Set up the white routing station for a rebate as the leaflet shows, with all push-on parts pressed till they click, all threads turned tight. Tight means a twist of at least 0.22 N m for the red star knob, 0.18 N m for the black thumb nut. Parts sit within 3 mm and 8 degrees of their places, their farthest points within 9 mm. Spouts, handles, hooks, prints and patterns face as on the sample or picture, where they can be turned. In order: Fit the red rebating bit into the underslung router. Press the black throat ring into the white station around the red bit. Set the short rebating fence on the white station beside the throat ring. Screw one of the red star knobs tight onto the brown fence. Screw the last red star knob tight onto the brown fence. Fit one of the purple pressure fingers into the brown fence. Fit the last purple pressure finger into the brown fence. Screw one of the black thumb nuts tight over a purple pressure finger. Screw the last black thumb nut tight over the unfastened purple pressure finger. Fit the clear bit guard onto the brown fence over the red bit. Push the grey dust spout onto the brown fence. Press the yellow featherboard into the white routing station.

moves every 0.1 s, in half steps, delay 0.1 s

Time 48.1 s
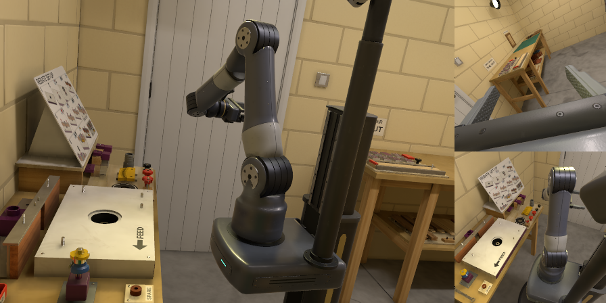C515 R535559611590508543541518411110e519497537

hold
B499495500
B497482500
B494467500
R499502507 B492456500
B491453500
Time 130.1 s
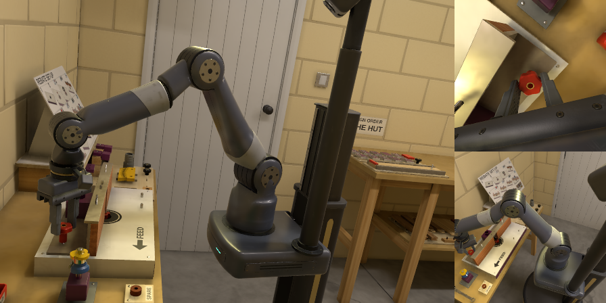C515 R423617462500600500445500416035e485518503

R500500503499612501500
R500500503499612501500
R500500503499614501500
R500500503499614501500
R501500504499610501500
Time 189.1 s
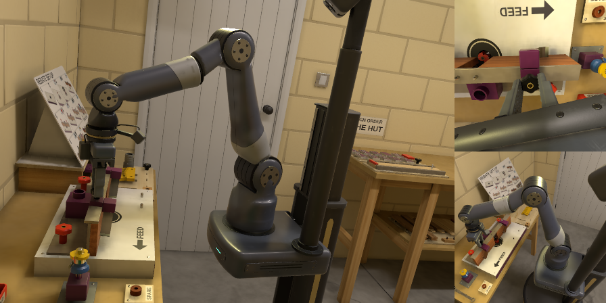C515 R436598476500600500542500409026e502505516

R500500503500604500500
R500500503500610500500
R500500503500614500500
R500500503500612500500
R500500503500612500500
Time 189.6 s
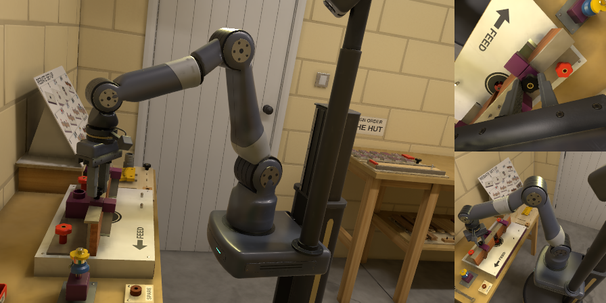C515 R436598476500600500455500411026e502505516

R500502503500612500500
R500502503500612500500
R500502503500612500500
R501502504500612500500
R501502504500612500500
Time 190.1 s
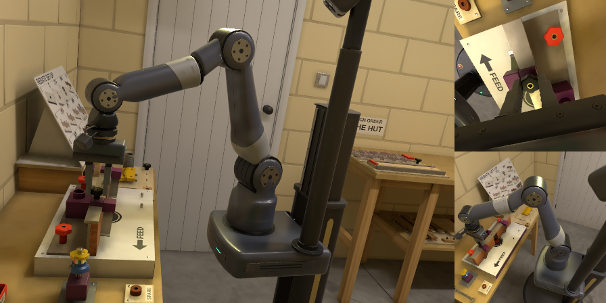C515 R436598476500600500400500494026e502505516

R501502504500608500500
R501502504500596500510
R501502504500560500508
R500500503
hold
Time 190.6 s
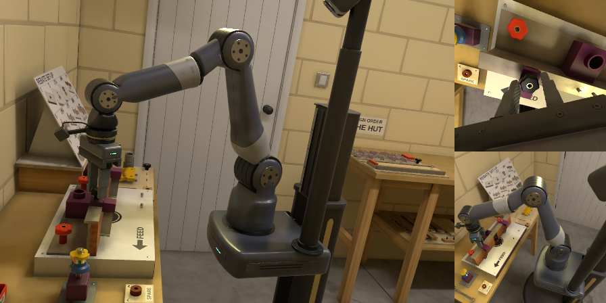C515 R436599477500600501431500572036e502505516

hold
hold
R501498501500454500500
R501498501500408500500
R501498501500390500500
R501500501499388499500
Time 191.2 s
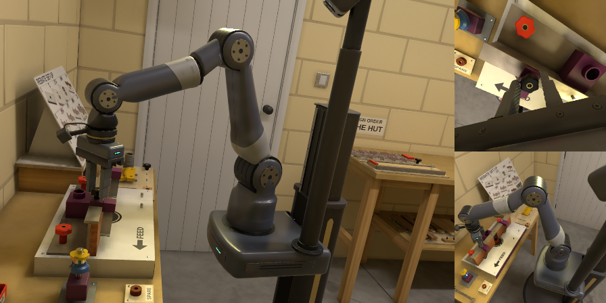C515 R436599476500600501412500547034e502505516

R501500501499386499500
R500500503500388500500
R500498503500390500500
R501498501500388500500
R501498501500388500500
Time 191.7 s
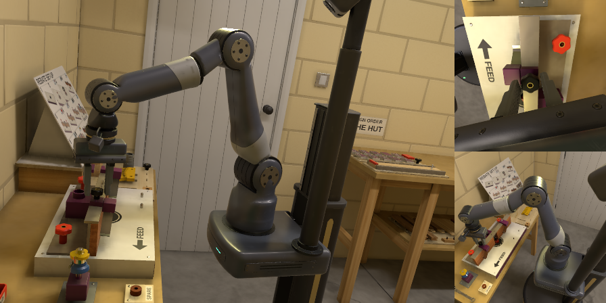C515 R436599477500600500415500447034e502505516

R501498501500390500500
R501500501500388500500
R501500501500388500500
R501498501500388500500
R499498501500388500500
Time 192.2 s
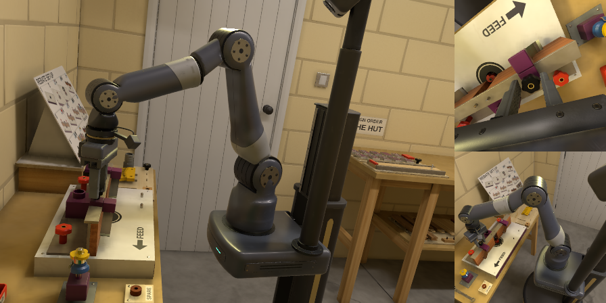C515 R436599476500600500503500400034e502505516

R499498501500388500500
R501500501500388500500
R501500501500388500500
R501500501500388500500
R500498503500388500500
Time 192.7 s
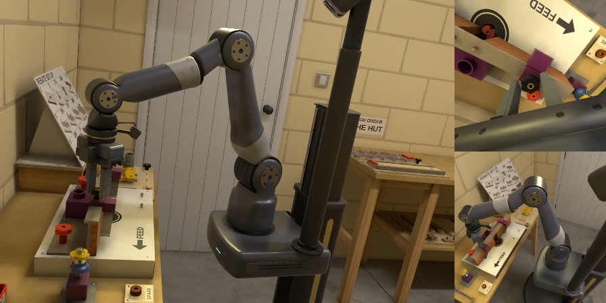C515 R436599476500600500588500453034e502505516

R500498503501390501500
R501498501501390501500
R501500501500388500500
R501500501500386500500
R501498501500388500500
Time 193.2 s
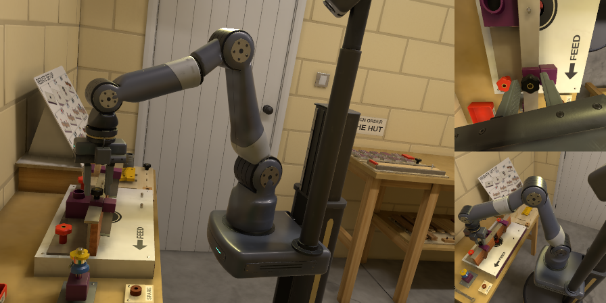C515 R436599476500600500585500553034e502505516

R501498501500388500500
R500498503500388500500
R500500503500388500500
R501500501500394500487
R501500501500432500500
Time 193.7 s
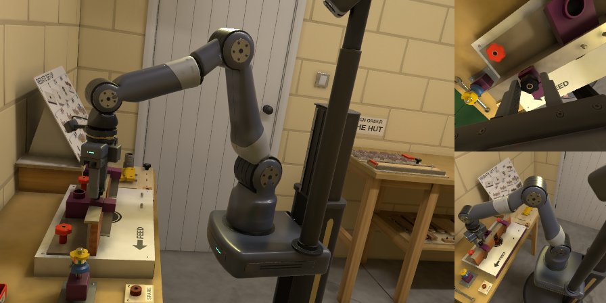C515 R436599477500600500497500600034e502505516

R501498501500476500500
R501498504500496500500
hold
R501498504500500500491
hold
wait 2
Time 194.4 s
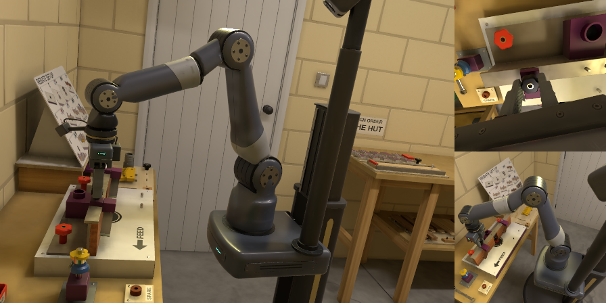C515 R436599476500600500467500594027e502505516

R501498504500524500500
R501498504500552500500
R501498504500582500500
R500498503500602500500
R500498503500612500500
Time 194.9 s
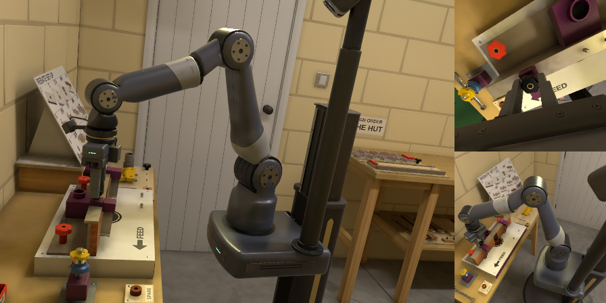C515 R436599476500600500511500599027e502505516

R500498503500612500500
R500498503500612500500
R500498503500612500500
R500498503500612500500
R500498503500612500500
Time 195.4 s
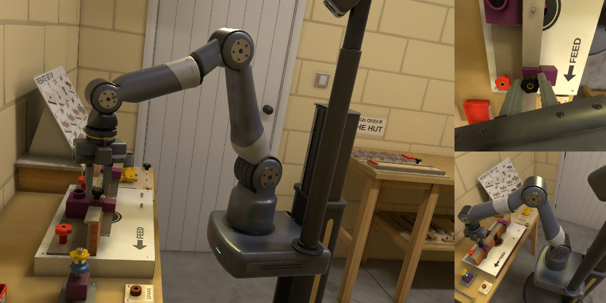C515 R436599476500600500592500540027e502505516

R500498503500612500500
R500498503500612500500
R500498503500612500500
R500498503500612500500
R500498503500612500500
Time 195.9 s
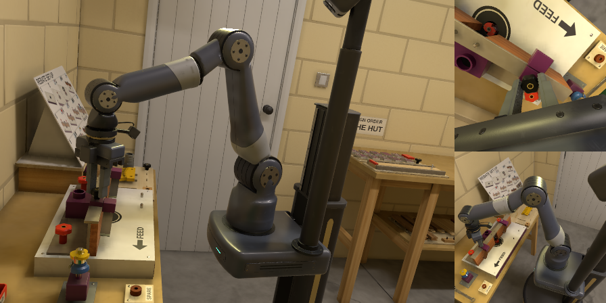C515 R436599476500600500581500441027e502505516

R500498503500612500500
R500498503500612500500
R500498503500614500500
R500498503500614500500
R500498503500614500500
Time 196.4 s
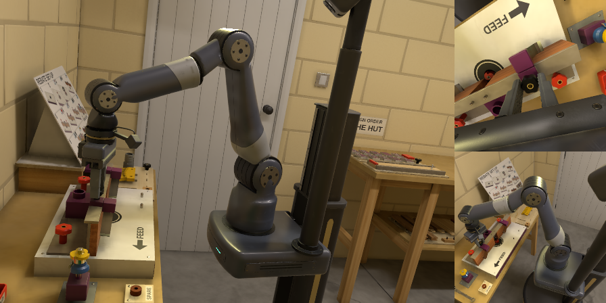C515 R436599476500600500489500401027e502505516

R500498503500610500500
R500498503500610500500
R500500503500612500500
R500500503500612500500
R500500503500614500500
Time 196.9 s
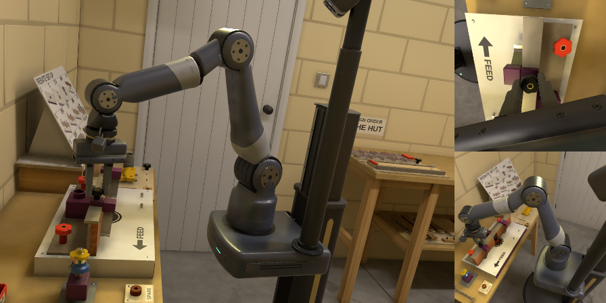C515 R436599476500600500409500459027e502505516

R500500503500614500500
R500500503500612500500
R501500504500610500500
R501500504500590500500
R501500504500566500510
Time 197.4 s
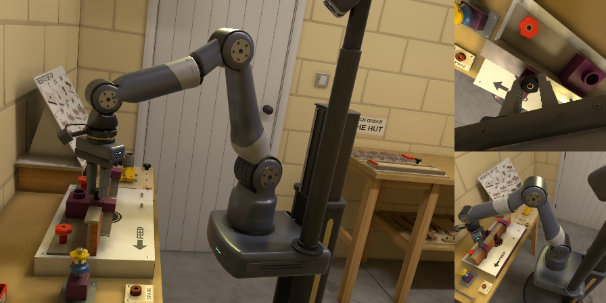C515 R436599476500600500418500557027e502505516

R501498504500536500507
R500498503
hold
hold
hold
R501500501500454500500
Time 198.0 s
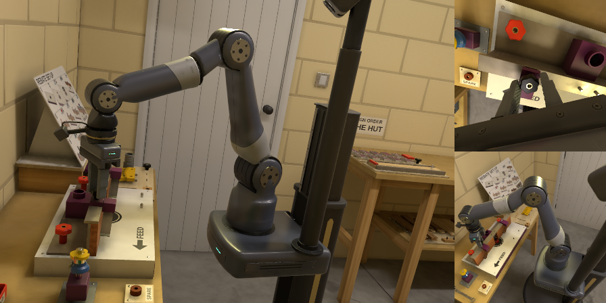C515 R436599477500600500432500574034e502505516

R501500501500406500500
R501498501500388500500
R501498501500388500500
R501498501500388500500
R501500501500388500500
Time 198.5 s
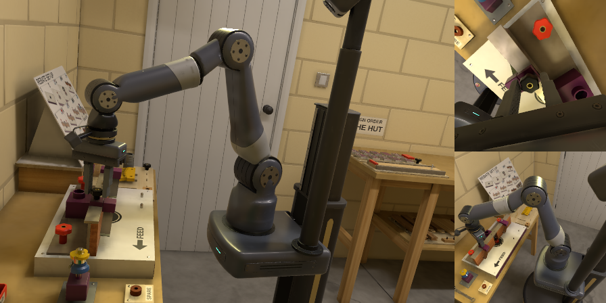C515 R436599476500600500400500507034e502505516

R501500501500388500500
R500498503500388500500
R500498503500390500500
R501498501500390500500
R501500501500388500500
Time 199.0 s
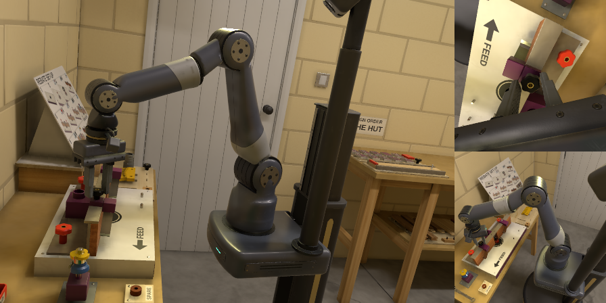C515 R436599477500600500452500412034e502505516

R501500501500386500500
R500498503500388500500
R501498501500388500500
R501498501500388500500
R501500501500388500500
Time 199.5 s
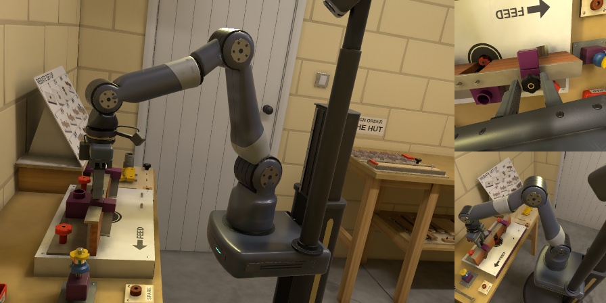C515 R436599476500600500553500415034e502505516

R500500503500388500500
R500500503500388500500
R501498501500388500500
R501498501501388501500
R500498500501386501500
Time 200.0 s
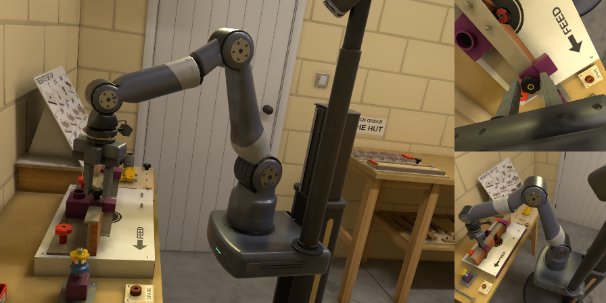C515 R436599477500600500600500492034e502505516

R501498501500388500500
R501500501500390500500
R500500503500388500500
R500498503500388500500
R501498501500388500500
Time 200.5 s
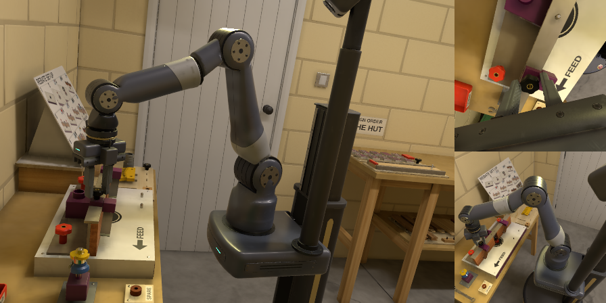C515 R436599476500600500556500583034e502505516

R501498501500388500500
R501500501500394500488
R500500503500434500500
R501500501500474500500
R500498503
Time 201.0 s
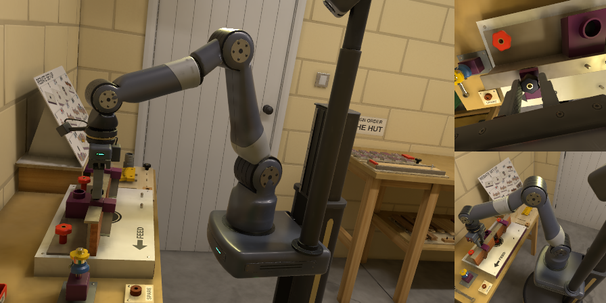C515 R436599476500600500470500595027e502505516

hold
R500498503500500500491
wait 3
R500498503500524500500
R500498503500552500500
R500498503500580500500
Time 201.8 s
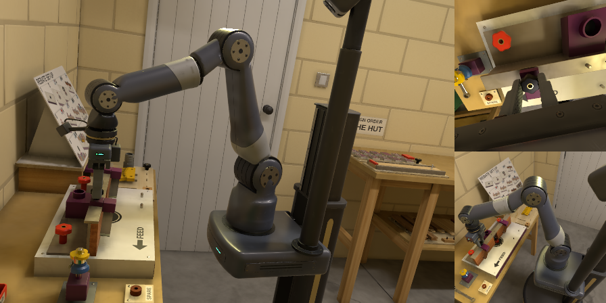C515 R436599476500600500479500598027e502505516

R500498503500602500500
R500498503500612500500
R500498503500614500500
R500498503500614500500
R500498503500612500500
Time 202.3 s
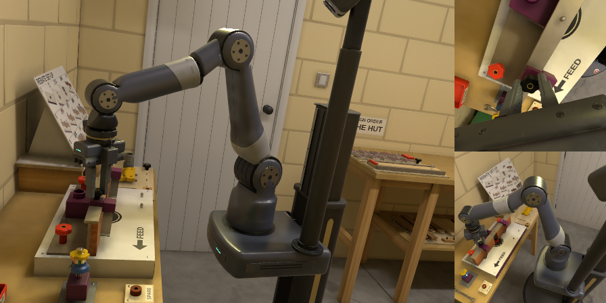C515 R436599476500600500567500574027e502505516

R500498503500612500500
R500498503500614500500
R500498503500614500500
R500498503500614500500
R500498503500616500500
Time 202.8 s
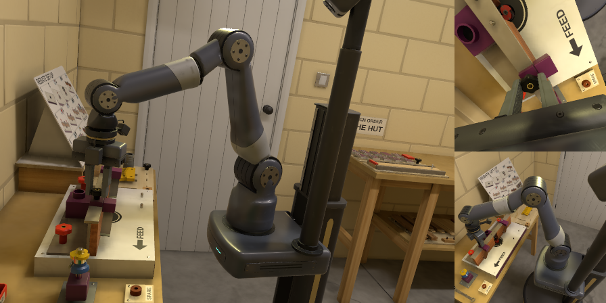C515 R436599476500600500598500480027e502505516

R500500503500614500500
R500500503500614500500
R500500503500616500500
R500500503500614500500
R500500503500612500500
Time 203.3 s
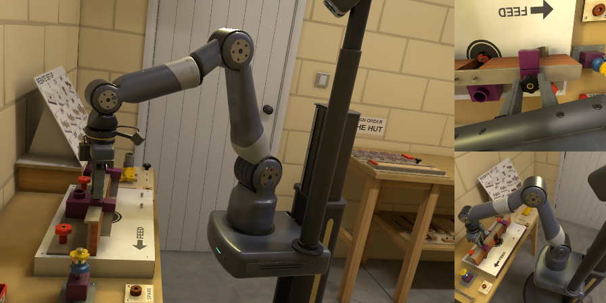C515 R436599476500600500531500405027e502505516

R500500503500612500500
R500500503500614500500
R500500503500614500500
R500500503500612500500
R500500503500612500500
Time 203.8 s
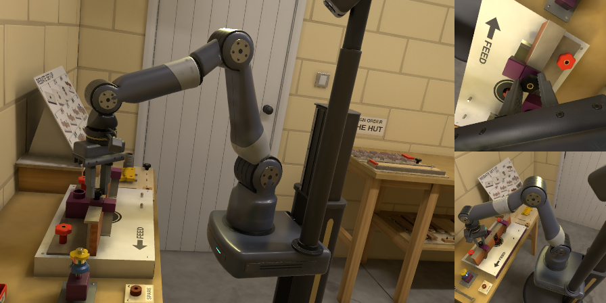C515 R436599476500600500433500426027e502505516

R500500503500612500500
R500500503500612500500
R500500503500614500500
R500500503500612500500
R500500503500608500500
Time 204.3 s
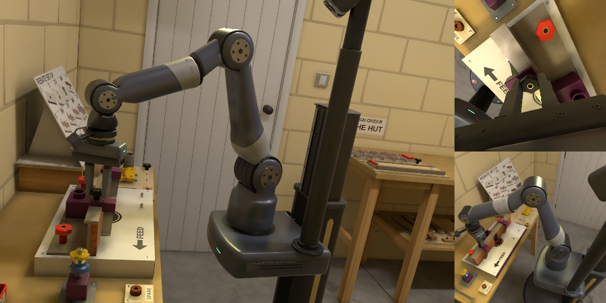C515 R436599476500600500402500521027e502505516

R500500503500590500500
R500500503500566500510
R500500503500534500507
hold
R501498501500502500500
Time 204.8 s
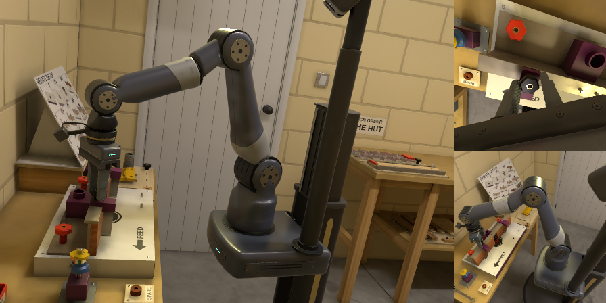C515 R436600476500600500432500573034e502505516

hold
hold
hold
R501500501500458500500
R501500501500414500500
R501498501500394500500
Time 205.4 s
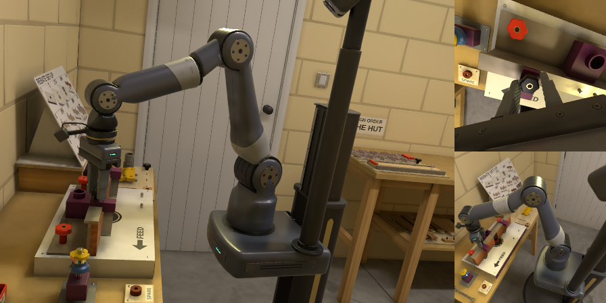C515 R436599476500600500424500565034e502505516

R500498503500392500500
R500498503500388500500
R501500501500386500500
R501500501500388500500
R501498501500388500500
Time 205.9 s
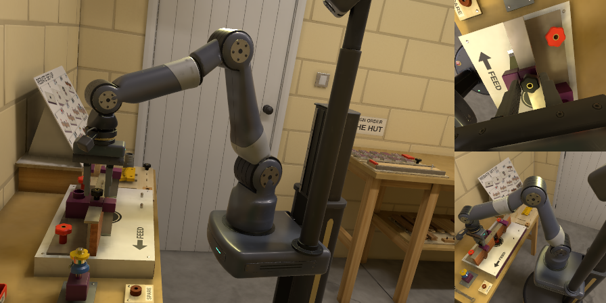C515 R436599476500600500405500470034e502505516

R500498503500386500500
R501498501500388500500
R501500501500390500500
R501500501500388500500
R500498503500386500500
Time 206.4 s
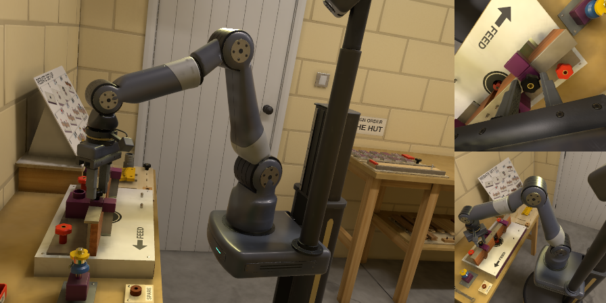C515 R436599476500600500478500402034e502505516

R500498503500388500500
R501498501500388500500
R501500501501388499500
R501500501501388499500
R501500501500390500500
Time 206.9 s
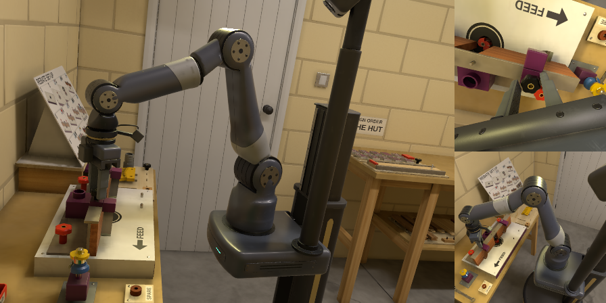C515 R436599476500600500581500441034e502505516

R501498501500388500500
R500498503500388500500
R500498503500390500500
R501500501500388500500
R501500501500388500500
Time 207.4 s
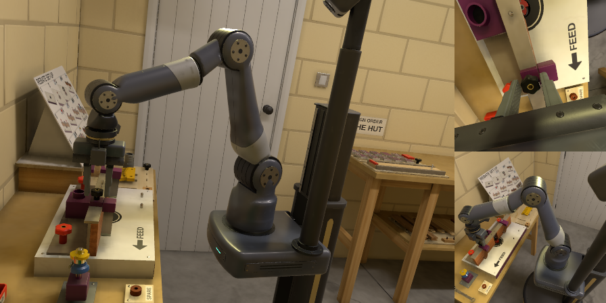C515 R436599477500600500595500530034e502505516

R501498501500386500500
R500498503500386500500
R501498501500390500500
R500500500500392500500
R501500501500402500488
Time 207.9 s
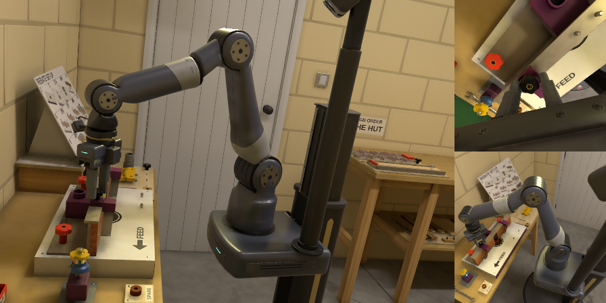C515 R436599477500600500522500598034e502505516

R500498503500440500500
R500498503500478500500
hold
R500498503500500500500
hold
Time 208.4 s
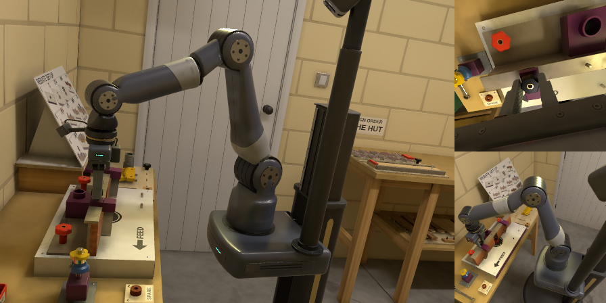C515 R436600476500600500474500597027e502505516

R500498503500500500490
hold
hold
R500498503500528500500
R500498503500558500500
R500498503499584501500
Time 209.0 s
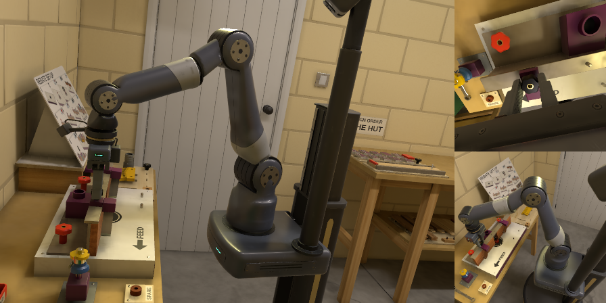C515 R436600476500600500482500598027e502505516

R500498503499602501500
R500498503499610501500
R500498503499612501500
R500498503499612501500
R500498503499614501500
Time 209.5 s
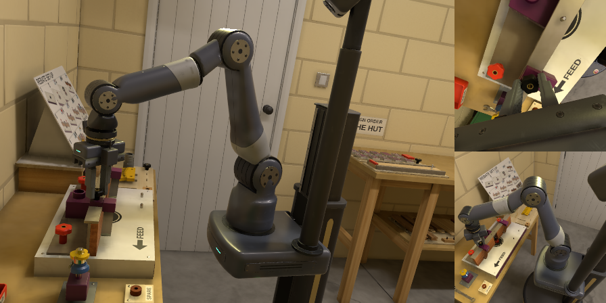C515 R436600476500600500567500575027e502505516

R500498503499612501500
R500498503499612501500
R500498503499612501500
R500498503500612503500
R500498503501612501500
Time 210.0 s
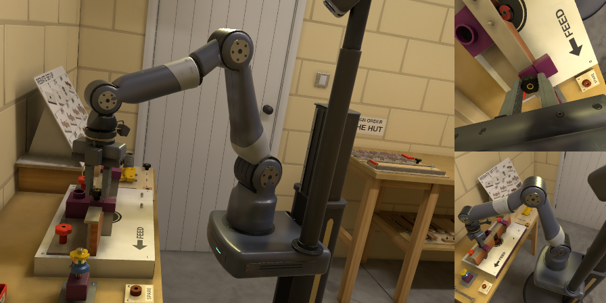C515 R436600476501600500598499479027e502505516

R500498503501612501500
R500498503501612501500
R500498503501612501500
R500498503501614501500
R500498503501612501500
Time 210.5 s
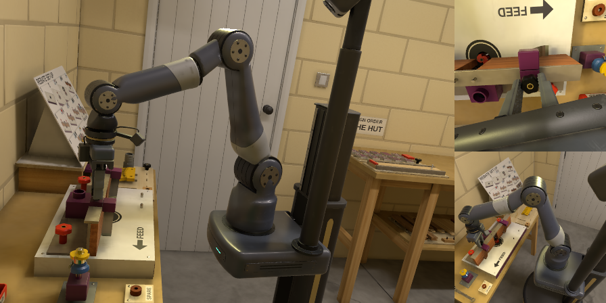C515 R436600476500600500531499405027e502505516

R500498503501612501500
R500498503501612501500
R500498503500612500500
R500498503500614500500
R500498503500614500500
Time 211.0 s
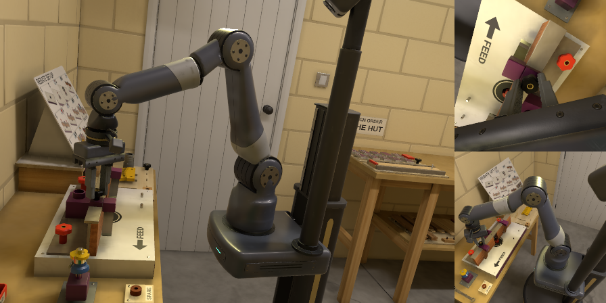C515 R436600476500600500426500433027e502505516

R500498503500612500500
R500498503500612500500
R500498503500610500500
R500498503500594500500
R500498503500574500500
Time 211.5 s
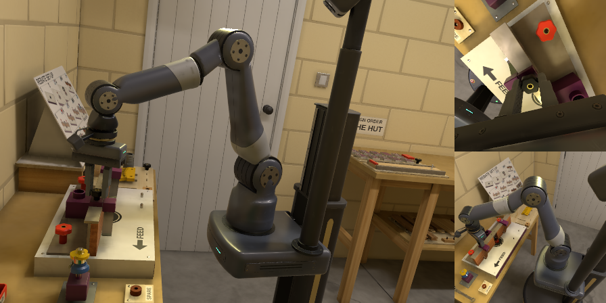C515 R436600476500600500402500518027e502505516

R500498500500542500500
hold
hold
R499498501499504501500
hold
hold
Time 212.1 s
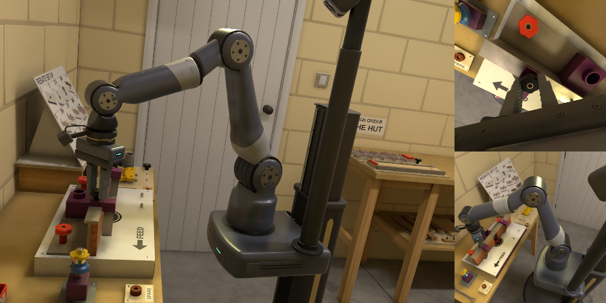C515 R436600476500600500413500550026e502505516

R499498501499502501511
R499500501
hold
hold
hold
hold
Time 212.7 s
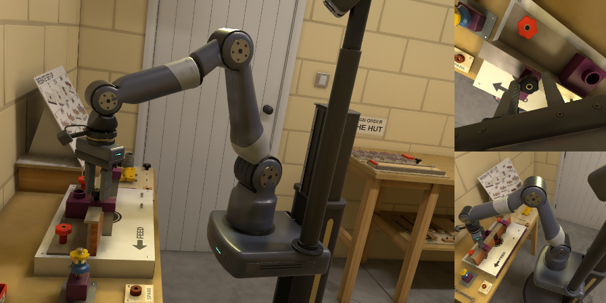C515 R436600476500600500414500551037e502505516

R501482501
R503466503500498500500
R502454507500490500500
R500450517500480500503
R502458544500474500500
R501474571500470500500
